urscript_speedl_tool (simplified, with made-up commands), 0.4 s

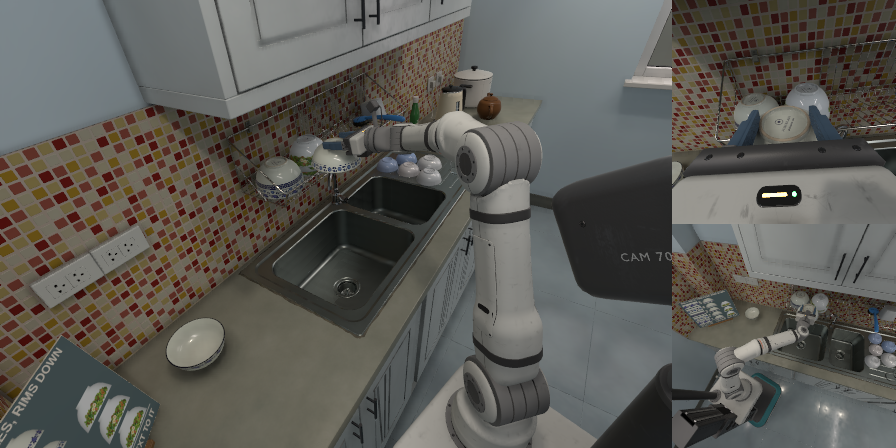R -34 393 938, -80 20 57, 58 2 81, 70. Base. Camera 1630, -5 59 80, 100 8 0

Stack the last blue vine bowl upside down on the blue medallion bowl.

speedl(in_tool([0.087, -0.174, 0.194, 0.30, -0.03, -0.10]), a=5)
rq_move(118)
set_base([0.000, 0.000, 0.000])
